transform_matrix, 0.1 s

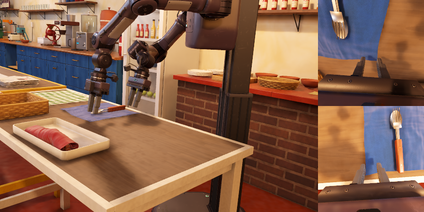R 377 32 48, 26 22 -94, 63 -77 0, 30. L 542 157 46, 16 13 -98, -63 77 0, 30. Base. Camera 405 1418 362, -10 -97 -22, -99 9 5
right matrix: 0.729 0.633 0.261 0.377 0.595 -0.774 0.216 0.032 0.339 -0.003 -0.941 0.048; gripper: 0.030
left matrix: -0.758 -0.633 0.158 0.542 -0.620 0.774 0.126 0.157 -0.202 -0.002 -0.979 0.046; gripper: 0.030
base: 0.000 0.000 0.000

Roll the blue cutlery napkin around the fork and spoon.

right matrix: 0.729 0.632 0.263 0.380 0.594 -0.775 0.217 0.034 0.341 -0.002 -0.940 0.032
left matrix: -0.757 -0.633 0.159 0.546 -0.620 0.774 0.127 0.159 -0.204 -0.002 -0.979 0.031
